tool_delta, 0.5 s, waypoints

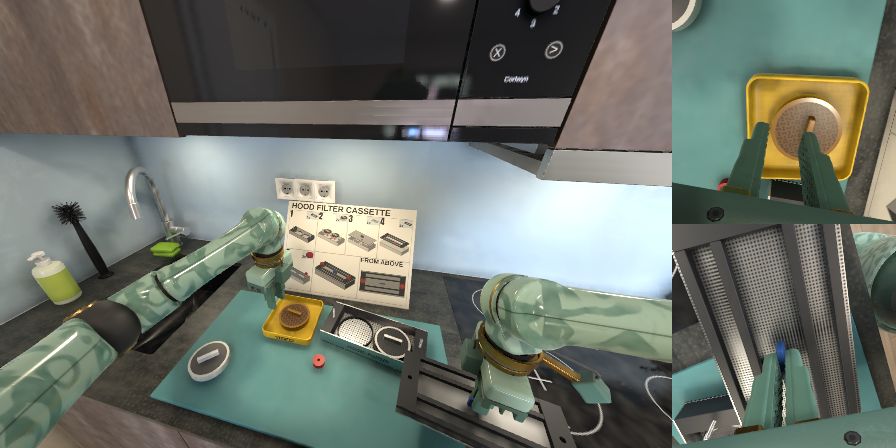R 236 424 198, 1 100 -1, -40 -1 -92, 5. L -152 426 424, 1 100 1, 40 -1 92, 26. Base. Camera 537, 0 45 89, 100 0 0

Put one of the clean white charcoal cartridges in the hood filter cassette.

R499500499500500500495 L576380504501500465503 B500500500
